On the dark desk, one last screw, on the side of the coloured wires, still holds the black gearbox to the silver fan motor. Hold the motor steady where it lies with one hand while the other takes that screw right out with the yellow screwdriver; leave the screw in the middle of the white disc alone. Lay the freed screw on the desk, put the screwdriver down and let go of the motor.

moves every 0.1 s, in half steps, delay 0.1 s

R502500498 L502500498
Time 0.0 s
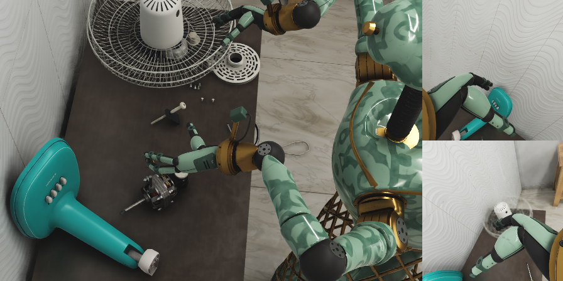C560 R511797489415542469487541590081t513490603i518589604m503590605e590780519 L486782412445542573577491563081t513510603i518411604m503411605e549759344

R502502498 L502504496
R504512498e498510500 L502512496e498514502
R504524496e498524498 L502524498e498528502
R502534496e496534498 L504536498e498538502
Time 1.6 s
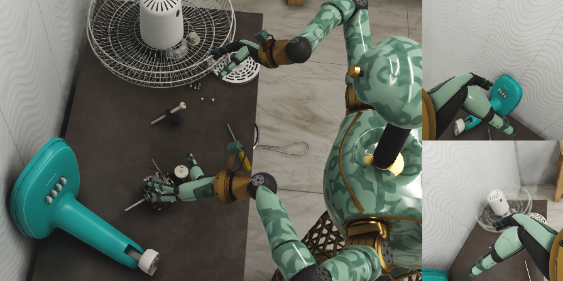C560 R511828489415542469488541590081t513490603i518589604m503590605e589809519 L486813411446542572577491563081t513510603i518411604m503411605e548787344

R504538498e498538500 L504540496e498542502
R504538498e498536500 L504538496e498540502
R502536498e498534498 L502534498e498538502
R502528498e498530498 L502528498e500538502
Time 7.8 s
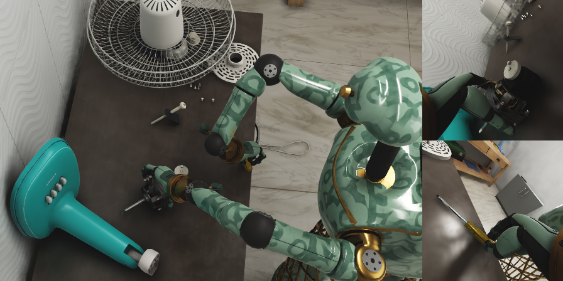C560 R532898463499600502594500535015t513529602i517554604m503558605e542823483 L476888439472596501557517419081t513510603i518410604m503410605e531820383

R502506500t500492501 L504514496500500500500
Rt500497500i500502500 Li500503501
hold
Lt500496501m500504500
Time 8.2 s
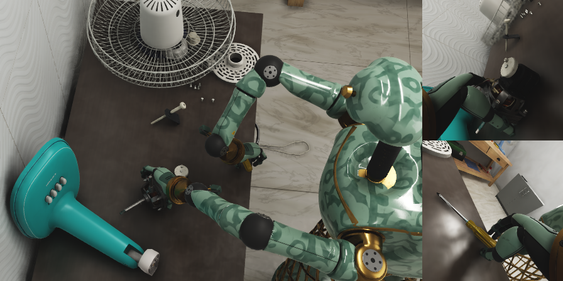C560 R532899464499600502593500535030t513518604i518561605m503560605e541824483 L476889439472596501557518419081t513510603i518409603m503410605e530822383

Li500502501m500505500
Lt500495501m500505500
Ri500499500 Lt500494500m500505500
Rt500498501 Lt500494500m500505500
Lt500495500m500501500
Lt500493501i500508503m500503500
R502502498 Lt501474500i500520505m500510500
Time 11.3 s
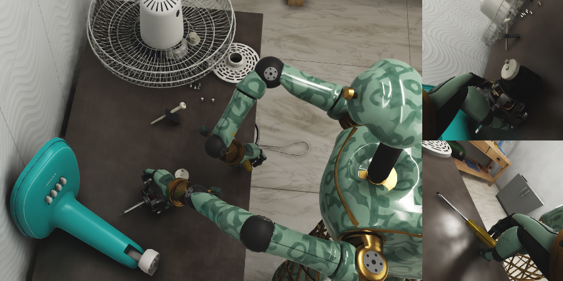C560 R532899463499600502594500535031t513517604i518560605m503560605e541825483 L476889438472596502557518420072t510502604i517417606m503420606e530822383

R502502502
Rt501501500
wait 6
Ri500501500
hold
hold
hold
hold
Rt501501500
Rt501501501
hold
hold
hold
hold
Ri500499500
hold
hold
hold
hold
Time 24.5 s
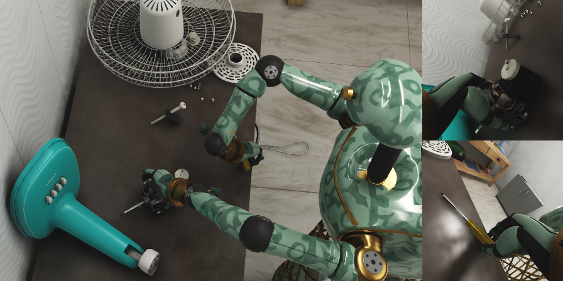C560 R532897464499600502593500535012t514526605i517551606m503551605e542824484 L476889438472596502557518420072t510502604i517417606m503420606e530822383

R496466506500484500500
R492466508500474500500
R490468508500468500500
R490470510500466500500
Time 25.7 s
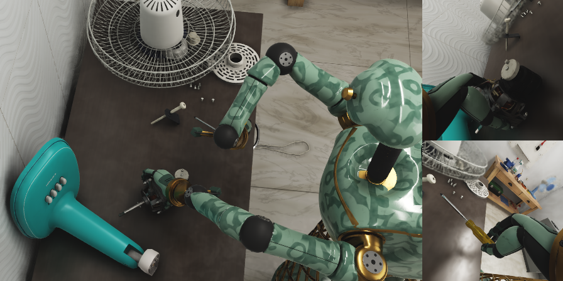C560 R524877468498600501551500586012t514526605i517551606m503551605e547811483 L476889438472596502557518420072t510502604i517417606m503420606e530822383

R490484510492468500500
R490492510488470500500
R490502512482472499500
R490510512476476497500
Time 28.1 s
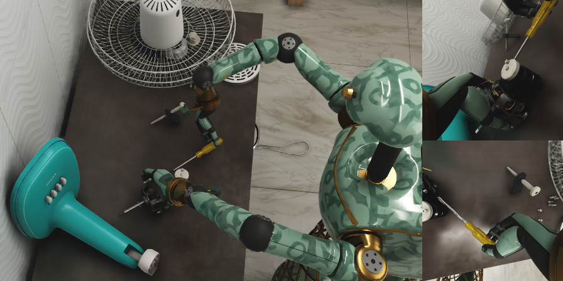C560 R510888472541563434467577554012t512526604i517550606m503551605e554830504 L476889438472596502557518420072t510502604i517417606m503420606e530822383

hold
hold
hold
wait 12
R506502494496502504500
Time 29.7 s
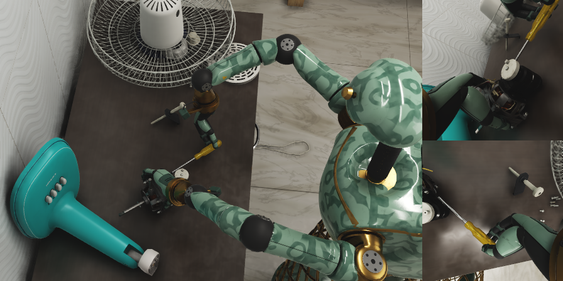C560 R510888471541563434467577554012t512526604i517550606m503551605e553830503 L476889438472596501557518420072t510502604i517417606m503420606e530822383

R508504488494504508500
R504502488496504506500
R498502490498504504500
hold
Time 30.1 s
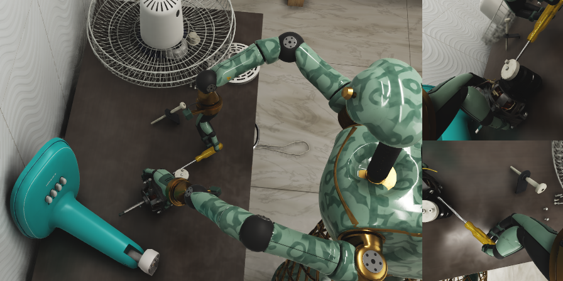C560 R510889469537563432465578553012t512526604i517550606m503551605e555830505 L476889438472596501557518420072t510502604i517417606m503420606e530822383

R502500498
R502500500
hold
hold
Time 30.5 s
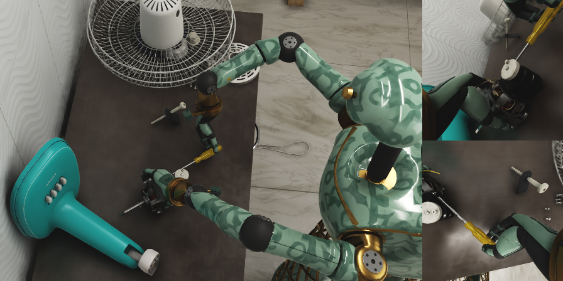C560 R510889468536563431465577553012t512526604i517550606m503551605e555830505 L476889438472596501557518420072t510502604i517417606m503420606e530822383

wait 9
Rt502512496
hold
hold
hold
hold
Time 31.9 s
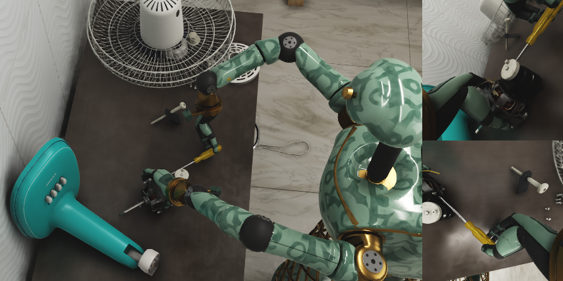C560 R510889468536563431465577553012t513526604i517550606m503550605e555830505 L476889438472596501557518420072t510502604i517417606m503420606e530822383

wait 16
Rt500512496i500490496m501496498
hold
hold
hold
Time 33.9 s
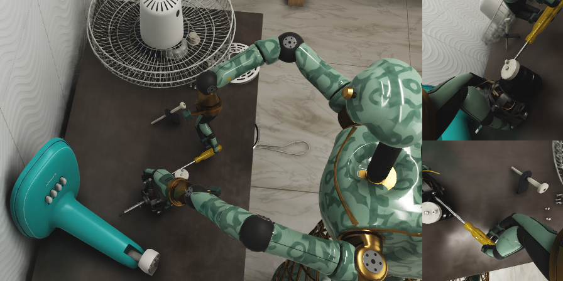C560 R510889468536563431465577553012t512525604i518549605m504550605e555830505 L476889438472596501557518420072t510502604i517417606m503420606e530822383

Rt502514496i499493497m500497499
hold
hold
hold
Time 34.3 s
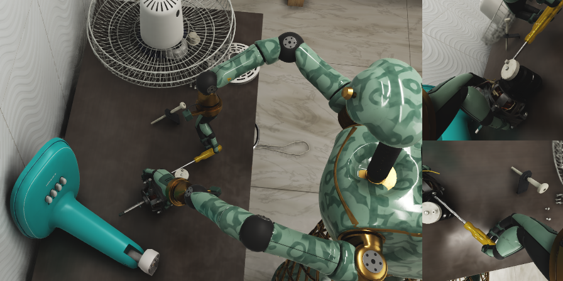C560 R510889468536563431465577553012t512525604i518549605m504550605e555830505 L476889438472596501557518420072t510502604i517417606m503420606e530822383

hold
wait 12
Rt503513497
hold
hold
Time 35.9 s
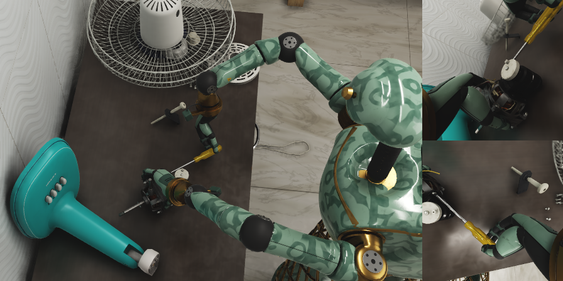C560 R510889468536563431465577553012t513525604i518549605m504550605e555830505 L476889438472596501557518420072t510502604i517417606m503420606e530822383

hold
hold
hold
hold
hold
hold
hold
hold
hold
hold
hold
Rt501514496
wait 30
Rt500514495i499492498
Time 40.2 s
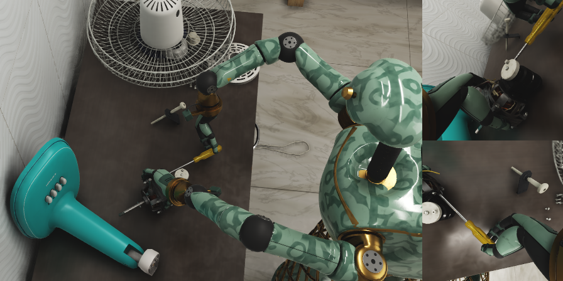C560 R510889468536563431465577553012t514526605i518550605m504550605e555830505 L476889438472596501557518420072t510502604i517417606m503420606e530822383

hold
hold
hold
hold
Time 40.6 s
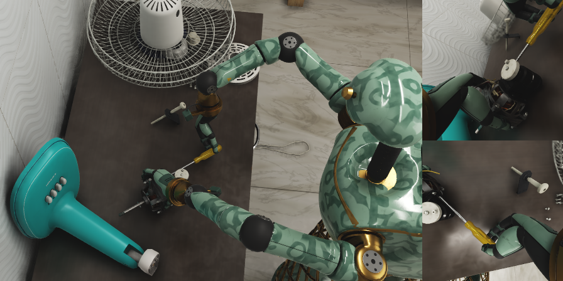C560 R510889468536563431465577553012t513526604i517550606m504551605e555830505 L476889438472596501557518420072t510502604i517417606m503420606e530822383

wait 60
Rt501513496i500491497m499497499
hold
hold
hold
hold
hold
hold
hold
hold
hold
hold
hold
hold
R502500500500498500500
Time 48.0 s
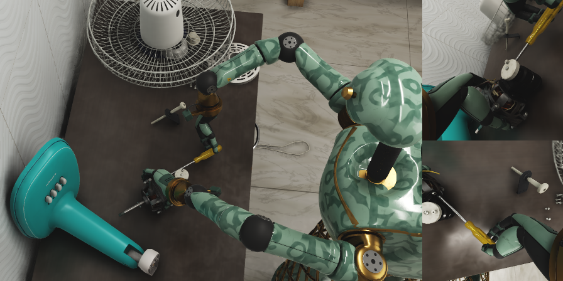C560 R510889468536563431465577553012t513526604i518550606m503551605e555830505 L476889438472596501557518420072t510502604i517417606m503420606e530822383

R500500498498496502500
R498502496
R496502496
R494500496
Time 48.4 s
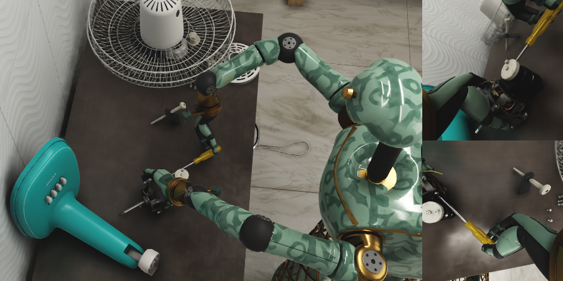C560 R509889467537563431464578552012t513526604i518550606m503551605e554830505 L476889438472596501557518420072t510502604i517417606m503420606e530822383

R492498496
hold
hold
R500500498
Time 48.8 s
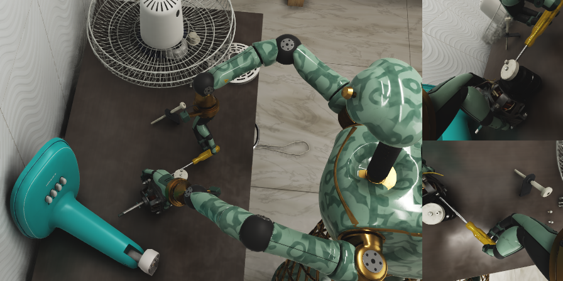C560 R508889467537563431464578552012t511526604i518550606m503551605e553830504 L475889438472596501557518420072t509502604i517417606m503420606e530822383

hold
L510506506
Rt504512496i499490496
hold
hold
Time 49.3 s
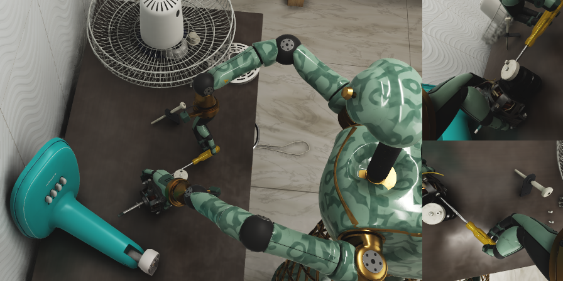C560 R508889467537563431464578552012t511526604i518550606m503551605e553830504 L475889438472596501557518420072t509502604i517417606m503420606e530822383

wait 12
Rt505513496i500491497
hold
hold
hold
hold
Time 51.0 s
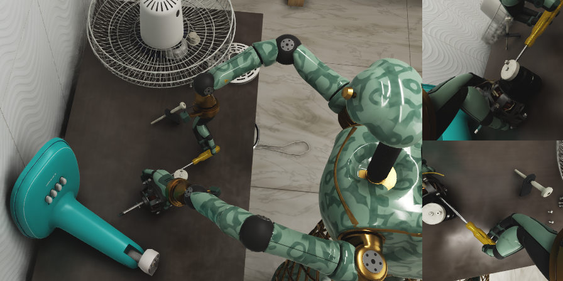C560 R508889467537563431464578552012t512526604i517550605m503550605e553830504 L475889438472596501557518420072t509502604i517417606m503420606e530822383

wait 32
R504500502
R508500504
R508502506
R504502504
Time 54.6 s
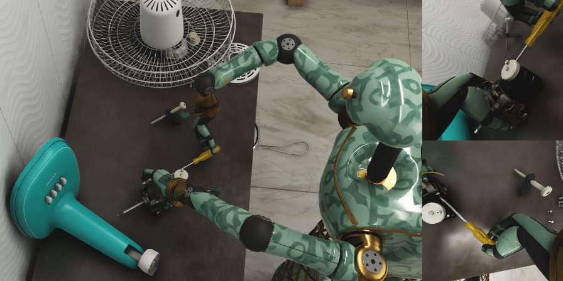C560 R509889467537563431463578551012t513526604i517550605m503550605e554830504 L475889438472596501557518420072t509502604i517417606m503420606e530822383

R500500500
R496500496
R494500496
R496500498
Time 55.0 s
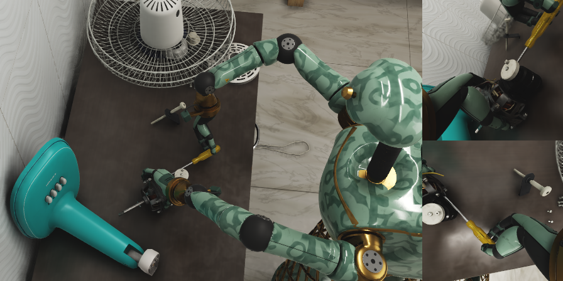C560 R508889467537563431464578551011t514526604i517550606m503550605e553830504 L476889438472596501557518420072t509502604i517417606m503420606e530822383

hold
hold
hold
hold
hold
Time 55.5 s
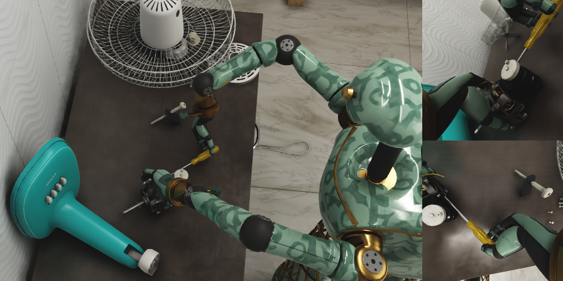C560 R508889467537563431464578552011t514526604i517550606m503550605e553830503 L475889438472596501557518420072t509502604i517417606m503420606e530822383

hold
Rt502512497
hold
hold
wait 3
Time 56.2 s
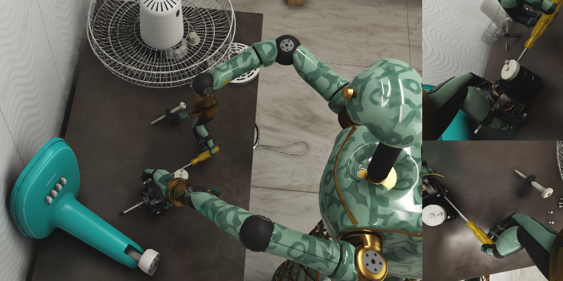C560 R508889467537563431464578552011t513526604i517550606m503550605e553830503 L475889438472596501557518420072t509502604i517417606m503420606e530822383

hold
Rt501513496
hold
R502502500
R508502504
R512500506
R510500506498498504500
R504502504496496508500
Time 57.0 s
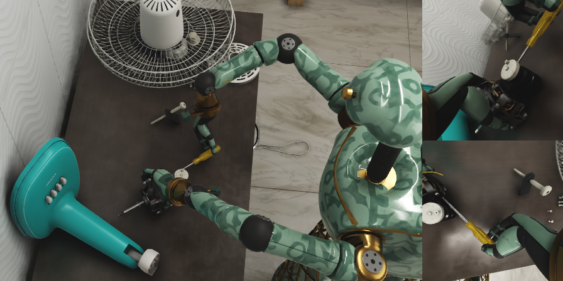C560 R509889468536563431463578551011t513526604i517550606m503550605e554830504 L475889438472596501557518420072t509502604i517417606m503420606e530822383

R502502502494496510500
R502502500494496510500
hold
hold
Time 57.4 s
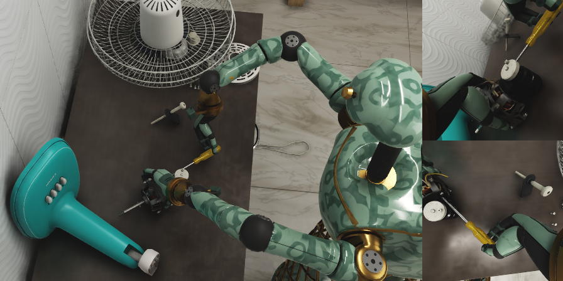C560 R509889468534562430457577547011t513526604i517550606m503550605e556831507 L476889438472596501557518420072t509502604i517417606m503420606e530822383

hold
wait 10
Rt500513496m501497499
hold
hold
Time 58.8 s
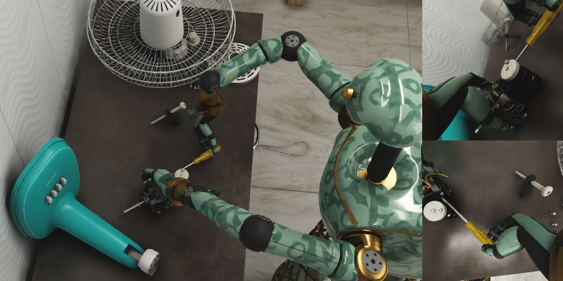C560 R509889468534562430457577547011t513526604i517550606m503550605e556831507 L476889438472596501557518420072t509502604i517417606m503420606e530822383

hold
R504500500500504498500
R506498500502508496500
R506498500
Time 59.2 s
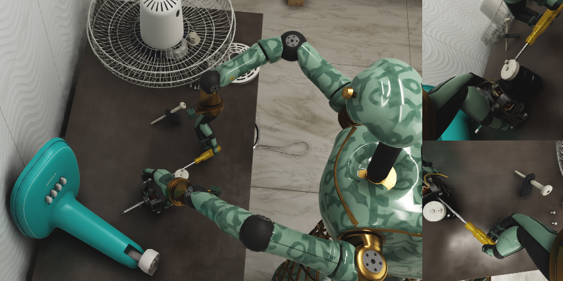C560 R509889468533562429458577548011t512526604i517550605m504550605e556831507 L476889438472596501557518420072t509502604i517417606m503420606e530822383

hold
R500500500500500498500
R496500498
R494500496
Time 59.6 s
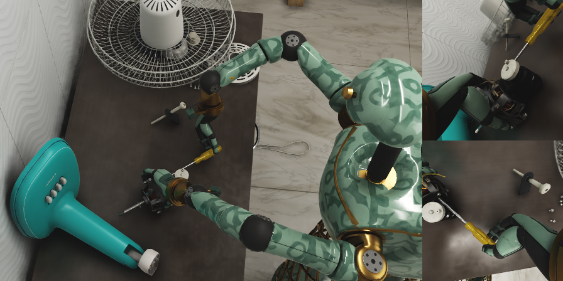C560 R509889467533562429460577549011t512526604i517550605m504550605e556831507 L476889438472596501557518420072t509502604i517417606m503420606e530822383

R494500496
hold
Rt502512496
hold
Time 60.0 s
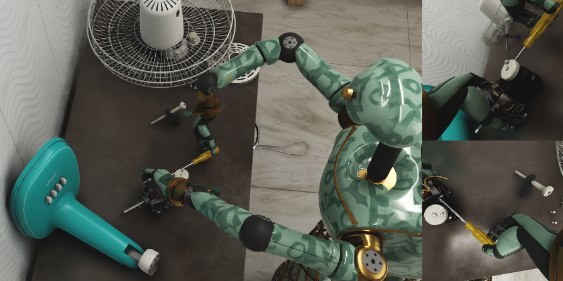C560 R508889467534562429460577549011t512526604i517550605m504550605e555831505 L476889438472596501557518420072t509502604i517417606m503420606e530822383

hold
hold
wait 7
Rt503513496
hold
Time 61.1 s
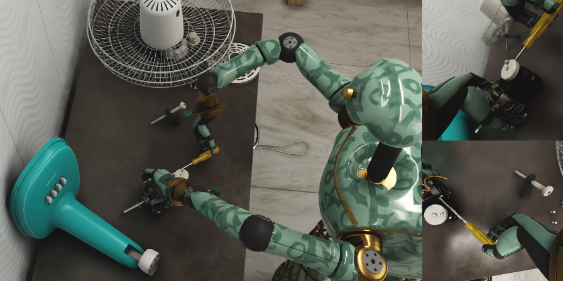C560 R508889467533562429460577549011t512526604i517550605m504550605e555831505 L476889438472596501557518420072t509502604i517417606m503420606e530822383

hold
hold
hold
R506500504
R512500506
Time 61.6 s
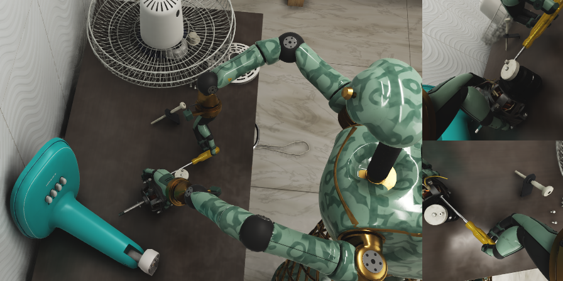C560 R508889467533562429460577549011t513526604i518550605m504550605e555831505 L476889438472596501557518420072t509502604i517417606m503420606e530822383

R510500504502502496500
R504500502506504492500
R500500500504504494500
R502500500502502498500
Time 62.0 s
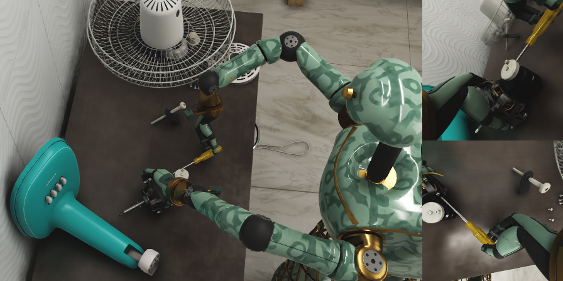C560 R509889467534563430463577552011t513526604i518550606m504550605e555830506 L476889438472596501557518420072t509502604i517417606m503420606e530822383

hold
hold
hold
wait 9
R502500502498498502500
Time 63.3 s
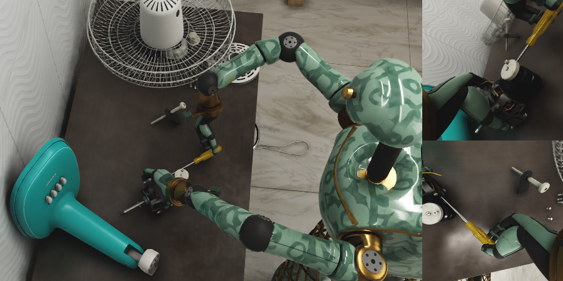C560 R509889467534563430465577553011t513526604i518550606m504550605e555830505 L476889438472596501557518420072t509502604i518417606m503420606e530822383

R502500502496496506500
R504500502
hold
hold
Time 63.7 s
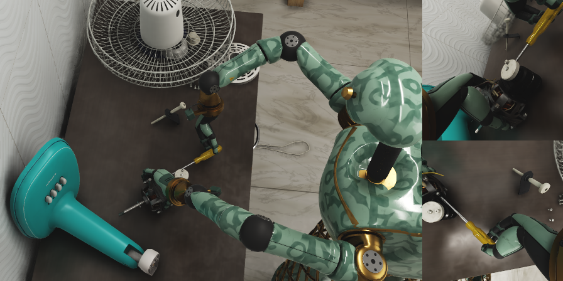C560 R510889468534563430462577551011t513526604i518550606m504550605e556830506 L476889438472596501557518420072t509502604i518417606m503420606e530822383

R500502502500498500500
hold
R502500500
hold
hold
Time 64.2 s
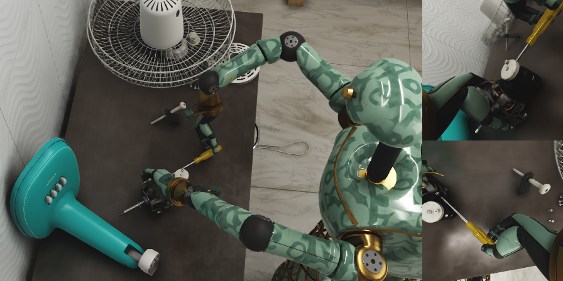C560 R510889468535563430461577550011t513526604i518550606m504550605e556831506 L476889438472596501557518420072t509502604i518417606m503420606e530822383

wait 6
Rt501513496i500492497m500497498
hold
R500500500
R496502498
